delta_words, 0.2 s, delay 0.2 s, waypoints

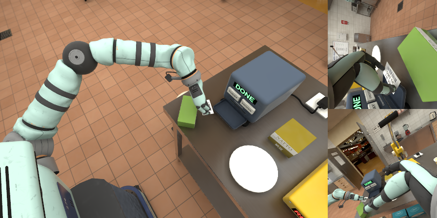R 55 324 -99, -17 20 97, 99 0 17, 81, tips 13 -10 103, 18 89 104, 3 90 105. L 105 567 331, 50 86 7, -14 0 99, 28, tips 13 -10 105, 13 -64 106, 5 -37 58. Camera 647, -7 86 50, 100 8 0

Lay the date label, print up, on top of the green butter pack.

R away 1 tipaway 0 L left 56 away 10 cw 20 close 15t500496500i500504500m500500501
